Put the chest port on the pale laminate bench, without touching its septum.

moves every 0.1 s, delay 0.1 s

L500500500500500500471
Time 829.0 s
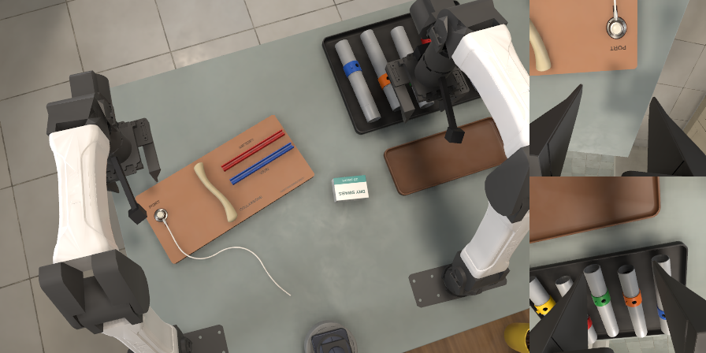C576 R579707337499600499403499474075 L437709299501600500404501474075

L503502500503495500500
L509504500507488501500
L516513490508482501500
L522522476508478501500
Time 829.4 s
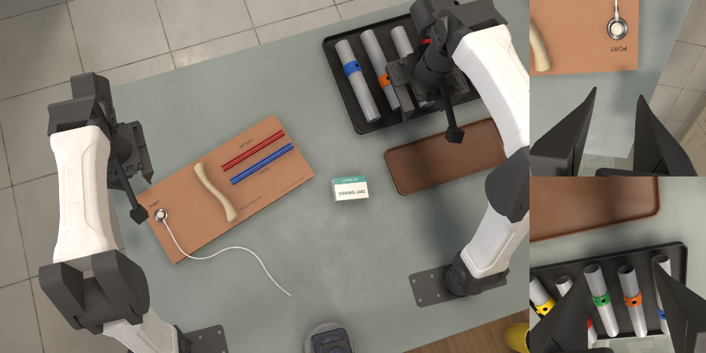C576 R579707337499600499403499474075 L437710299501600500404501471046

L521529469506477500500
L517534471504479500500
L510535480502482500500
L505531491501487500500
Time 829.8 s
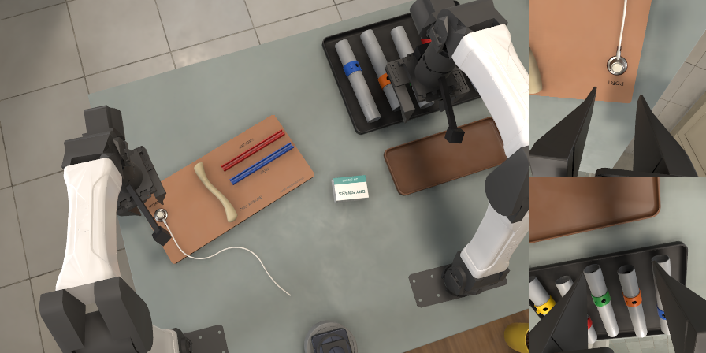C576 R579707337499600499403499474075 L443718288502600500410501456046

L502523499502491500500
hold
hold
hold
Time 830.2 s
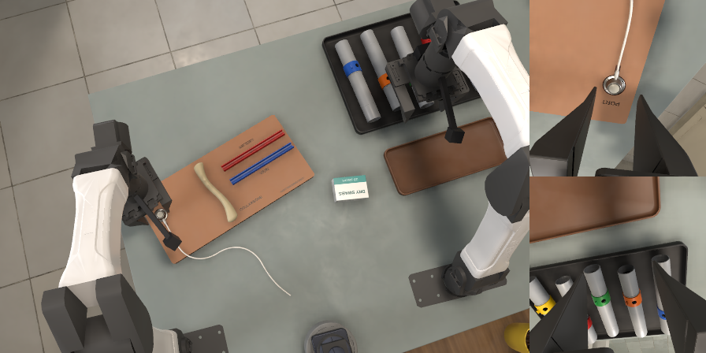C576 R579707337499600499403499474075 L444724286502600500414501449046

L500504502
L501511504
L503519505500499499500
L503524504
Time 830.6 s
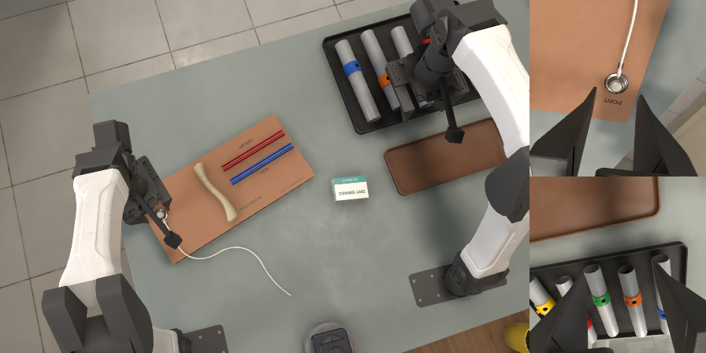C576 R579707337499600499403499474075 L444725287501600502415502448046

L504526502498499498500
L503525500
L503519499
hold
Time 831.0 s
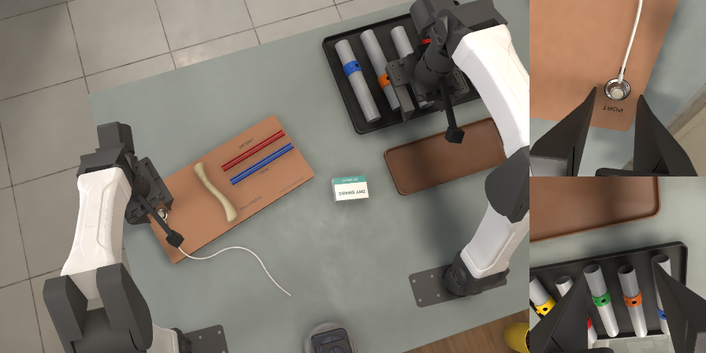C576 R579707337499600499403499474075 L444730287502600500415502448046

hold
L503508499
L503507498498500499469
hold
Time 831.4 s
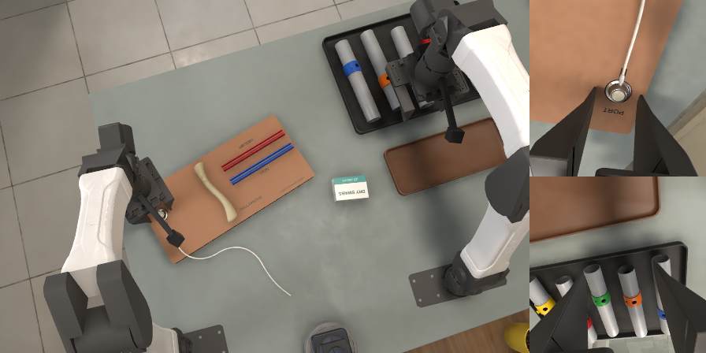C576 R579707337499600499403499474075 L444731288501600501415502448044

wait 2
L503505497
L503494496498500498494
L502482494
L499475493499500499500
L497470493500501499500
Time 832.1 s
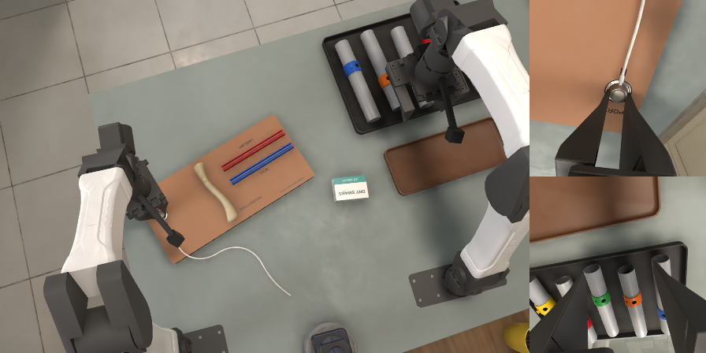C576 R579707337499600499403499474075 L444730287502600500415502448019

L496471494
hold
hold
hold
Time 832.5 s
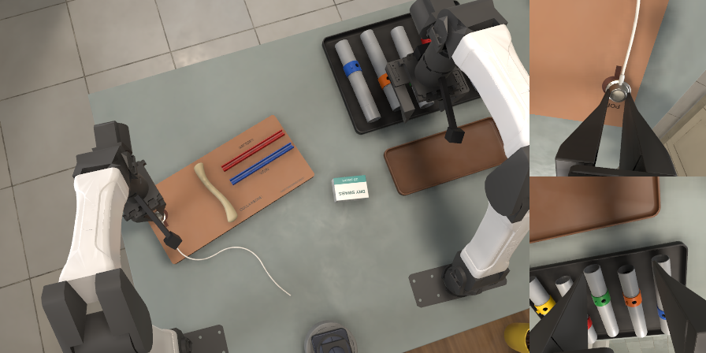C576 R579707337499600499403499474075 L443725286502600499414501448019

hold
L492496493504503500500
L484501485506504501500
L477508472507503501500
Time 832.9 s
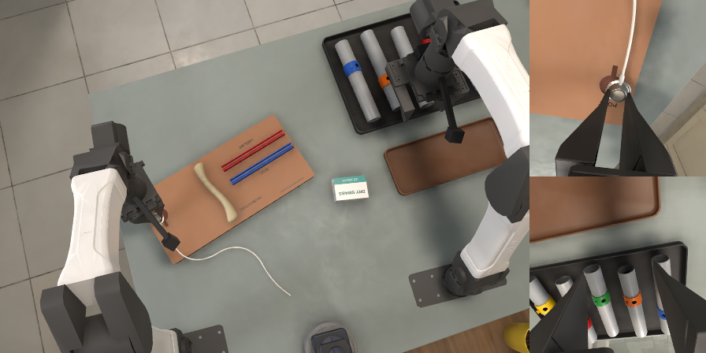C576 R579707337499600499403499474075 L443725285502600498414501449019

L474517459506501501500
L478525458503501500500
L485529465501501499500
L492527478500502499500
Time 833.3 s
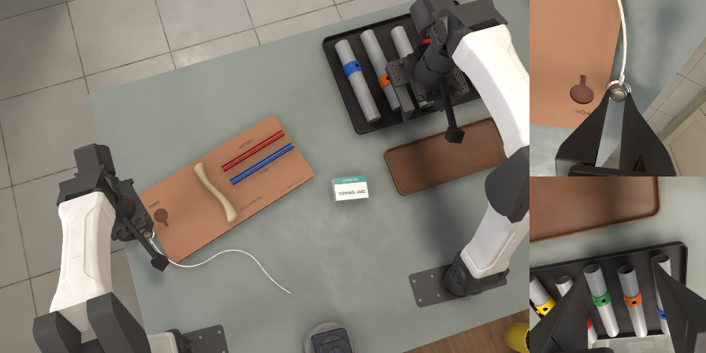C576 R579707337499600499403499474075 L438728275502600500415501448019

L497521489501502499500
L498514498
hold
hold
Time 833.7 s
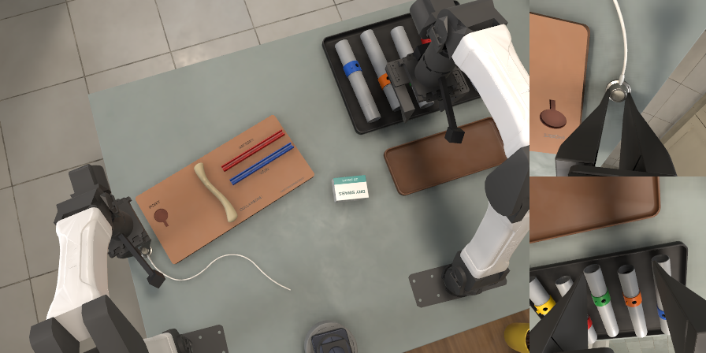C576 R579707337499600499403499474075 L436733269503600498415501448019

L499509501501501500521
hold
hold
hold
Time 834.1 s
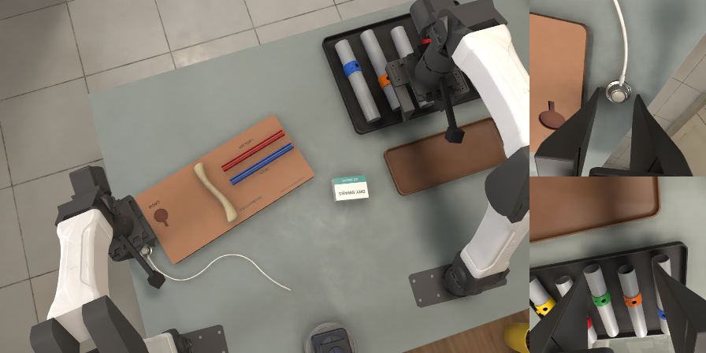C576 R579707337499600499403499474075 L436734269502600499414502448040

L501495495498501498500
L504475486494500496500
L505456484492500496500
L503437489495500497500
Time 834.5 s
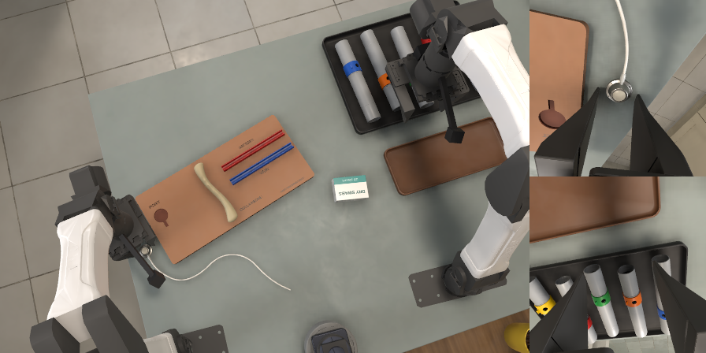C576 R579707337499600499403499474075 L436734269503600499414502448040

L500428499500500499500
L498429504504500501500
L499443502503500501500
L501462497
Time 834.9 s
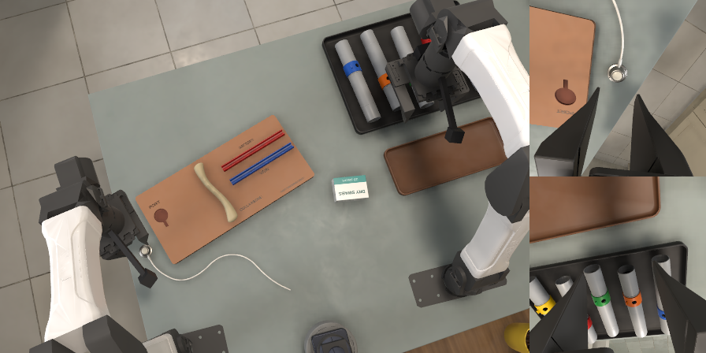C576 R579707337499600499403499474075 L435719269503600498415502448040

L502478494499500499500
hold
hold
hold
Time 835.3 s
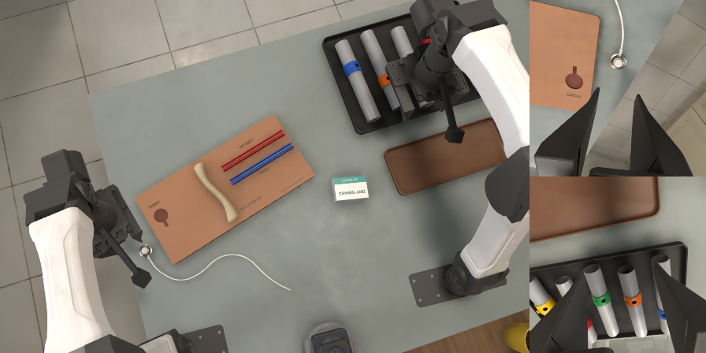C576 R579707337499600499403499474075 L436711269503600498415502448040

hold
hold
hold
hold
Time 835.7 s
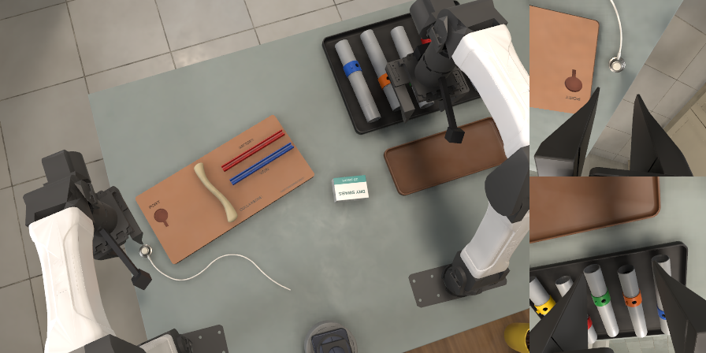C576 R579707337499600499403499474075 L436711268503600497415501448040

hold
hold
hold
hold
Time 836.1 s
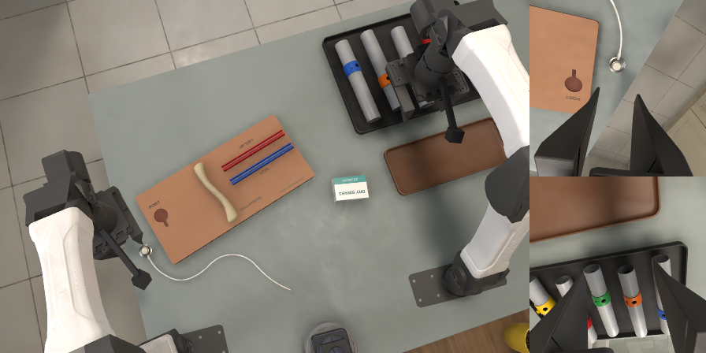C576 R579707337499600499403499474075 L436711268503600497415501448040

done
